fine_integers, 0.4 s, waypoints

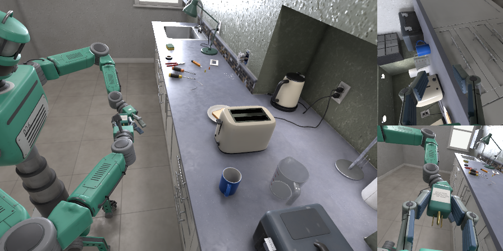R 456 -31 1117, -6 99 -16, 100 5 -5, 36. L 526 61 984, 59 -74 -32, -25 21 -95, 45. Base. Camera 547 -754 1701, 20 74 -65, 98 -19 8
45579,-3138,111710,-13045,-13137,-10560,3568,52612,6146,98382,-8282,21480,-15817,4511,0,0,0

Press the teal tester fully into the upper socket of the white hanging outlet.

45581,-2977,111754,-13037,-13102,-10632,2246,46188,9555,106161,-3982,22602,-18374,4511,39,13,3
